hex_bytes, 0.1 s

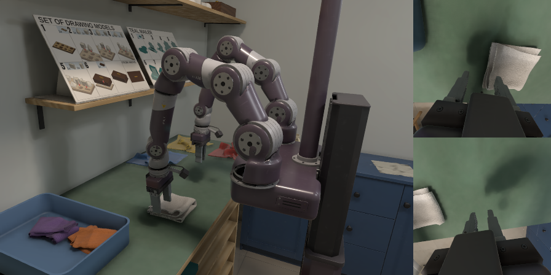R -5 472 1215, -1 100 1, 39 0 92, 26. L -130 528 909, 6 99 12, 38 -14 91, 60. Base. Camera 1463, 1 29 96, 100 -5 0

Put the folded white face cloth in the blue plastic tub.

800800800800800800B8E81887586C7E88047FF5D9800800800
